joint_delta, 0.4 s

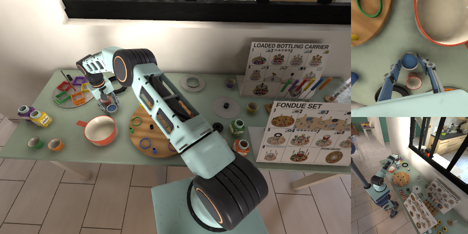R joints -21 74 22 50 -25 60 11, 607 334 39, 0 -1 -100, -50 87 -1, 58. Torso joints 406. Base. Camera -11 118 751, 55 -13 -83, -23 -97 0

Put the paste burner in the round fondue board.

R500499500501500500500489
